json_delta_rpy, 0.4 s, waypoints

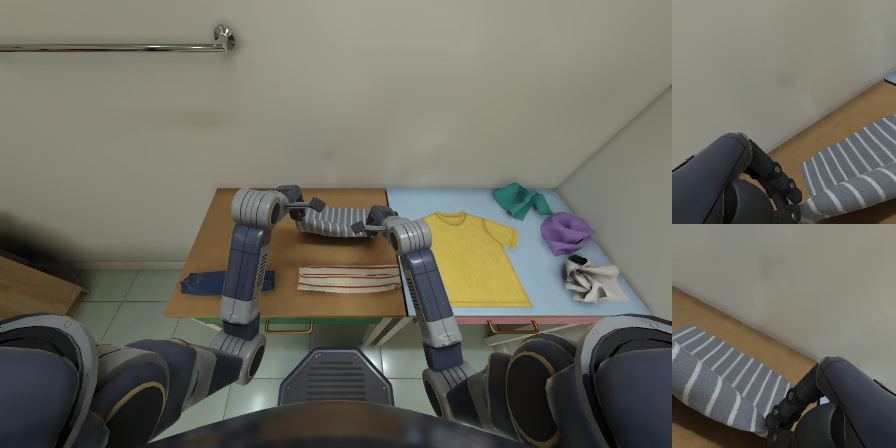R 496 -103 871, 15 19 -97, 99 -4 14, 0, tips 15 35 125, 24 45 124, 7 48 125, -10 43 56, -22 42 51. L 496 104 949, 12 -11 -99, -99 0 -12, 0, tips 15 -34 124, 24 -47 125, 6 -47 124, -10 -43 56, -22 -42 51. Base. Head 0 54. Camera 106 0 1448, 58 0 -82, 0 -100 0

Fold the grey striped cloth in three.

{"right": {"position": {"x": -18.7, "y": 0.2, "z": -19.5}, "rotation": {"roll": -0.8, "pitch": -3.7, "yaw": -1.8}, "grip": 0.01, "thumb": {"thumb_x": 1.0, "thumb_y": 12.5, "thumb_z": -3.9}, "index": {"index_x": -1.6, "index_y": -2.9, "index_z": -1.5}, "middle": {"middle_x": -0.8, "middle_y": -4.7, "middle_z": -2.5}, "ring": {"ring_x": 0.2, "ring_y": -0.4, "ring_z": 0.0}, "little": {"little_x": 0.4, "little_y": 0.0, "little_z": -0.1}}, "left": {"position": {"x": -18.5, "y": 2.2, "z": -21.2}, "rotation": {"roll": 0.0, "pitch": 1.5, "yaw": -1.3}, "thumb": {"thumb_x": 0.5, "thumb_y": -8.4, "thumb_z": -2.3}, "index": {"index_x": -1.6, "index_y": 4.4, "index_z": -1.8}, "middle": {"middle_x": -0.3, "middle_y": 1.6, "middle_z": -0.8}, "ring": {"ring_x": -0.6, "ring_y": 0.5, "ring_z": -0.4}, "little": {"little_x": 0.4, "little_y": 0.0, "little_z": -0.1}}, "base": {"forward": 0.0, "left": 0.1, "turn_left": 0.0}, "head": {"pan": -0.1, "tilt": 0.0}}
